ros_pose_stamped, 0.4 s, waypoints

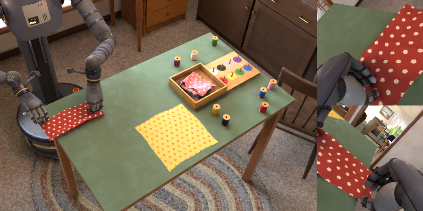R 548 -213 29, 42 6 -91, 90 12 42, 17, tips 15 31 124, 21 63 125, 4 63 125, -12 63 121, -28 65 109. L 596 -2 17, -15 -6 -99, -89 44 11, 12, tips 15 -33 124, 21 -60 126, 4 -60 125, -13 -61 122, -28 -63 109. Base. Camera 1648 -442 1310, -51 42 -75, 59 80 4
right_pose: {position: {x: 0.5483, y: -0.2134, z: 0.0293}, orientation: {x: 0.642, y: 0.736, z: 0.166, w: 0.140}}
right_gripper: {position: 0.0169}
right_thumb: {thumb_x: 0.0153, thumb_y: 0.0308, thumb_z: 0.1244}
right_index: {index_x: 0.0209, index_y: 0.0626, index_z: 0.1253}
right_middle: {middle_x: 0.0039, middle_y: 0.0629, middle_z: 0.1250}
right_ring: {ring_x: -0.0125, ring_y: 0.0630, ring_z: 0.1215}
right_little: {little_x: -0.0277, little_y: 0.0651, little_z: 0.1093}
left_pose: {position: {x: 0.5961, y: -0.0023, z: 0.0172}, orientation: {x: 0.528, y: -0.845, z: -0.015, w: 0.080}}
left_gripper: {position: 0.0117}
left_thumb: {thumb_x: 0.0151, thumb_y: -0.0332, thumb_z: 0.1244}
left_index: {index_x: 0.0208, index_y: -0.0600, index_z: 0.1256}
left_middle: {middle_x: 0.0041, middle_y: -0.0599, middle_z: 0.1252}
left_ring: {ring_x: -0.0126, ring_y: -0.0612, ring_z: 0.1218}
left_little: {little_x: -0.0279, little_y: -0.0632, little_z: 0.1094}
base: {forward: 0.0000, left: 0.0000, turn_left: 0.000}

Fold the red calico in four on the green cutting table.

right_pose: {position: {x: 0.5356, y: -0.2145, z: 0.0455}, orientation: {x: 0.641, y: 0.745, z: 0.149, w: 0.114}}
right_gripper: {position: 0.0278}
right_thumb: {thumb_x: 0.0153, thumb_y: 0.0224, thumb_z: 0.1244}
right_index: {index_x: 0.0209, index_y: 0.0711, index_z: 0.1253}
right_middle: {middle_x: 0.0039, middle_y: 0.0709, middle_z: 0.1250}
right_ring: {ring_x: -0.0125, ring_y: 0.0715, ring_z: 0.1215}
right_little: {little_x: -0.0277, little_y: 0.0726, little_z: 0.1093}
left_pose: {position: {x: 0.5981, y: 0.0032, z: 0.0292}, orientation: {x: 0.501, y: -0.862, z: -0.020, w: 0.075}}
left_gripper: {position: 0.0154}
left_thumb: {thumb_x: 0.0153, thumb_y: -0.0330, thumb_z: 0.1246}
left_index: {index_x: 0.0208, index_y: -0.0607, index_z: 0.1257}
left_middle: {middle_x: 0.0037, middle_y: -0.0666, middle_z: 0.1281}
left_ring: {ring_x: -0.0127, ring_y: -0.0607, ring_z: 0.1220}
left_little: {little_x: -0.0278, little_y: -0.0632, little_z: 0.1094}
base: {forward: 0.0001, left: 0.0000, turn_left: 0.000}
